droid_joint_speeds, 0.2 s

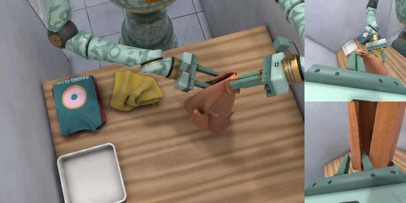R joints 29 16 -60 94 53 -30 -7, 434 111 319, 41 85 -34, 90 -43 1, 35. L joints 57 21 -24 72 139 -125 -59, 509 110 517, -16 -83 -53, -67 49 -56, 3. Torso joints 567. Base. Camera 697 -149 1302, -24 6 -97, 26 96 -1

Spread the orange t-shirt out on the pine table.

[0.01, 0.05, -0.13, -0.12, 0.10, 0.22, -0.20, 0.69, 0.00, 0.00, 0.00, 0.00, 0.00, 0.00, 0.00, 1.00, 0.000, 0.000, 0.000, 0.00]
